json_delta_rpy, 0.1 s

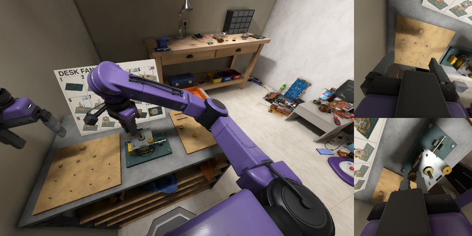R 457 21 114, 0 0 -100, -77 -63 0, 20. L 478 269 178, 0 0 -100, 0 -100 0, 94. Base. Head -23 46. Camera 124 -32 478, 64 -27 -72, -39 -92 0

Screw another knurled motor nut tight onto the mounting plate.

{"right": {"position": {"x": -0.2, "y": -0.7, "z": -0.2}, "rotation": {"roll": 0.0, "pitch": -0.1, "yaw": -12.0}, "grip": 0.00}}
